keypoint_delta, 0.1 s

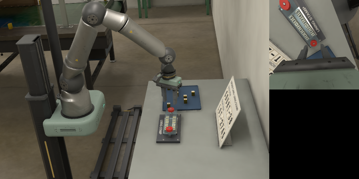R 83 871 1540, 0 100 0, -81 0 59, 45. Base. Camera 977, -4 46 89, 100 9 0

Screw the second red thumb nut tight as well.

R488462500503501510494499494 B500500500
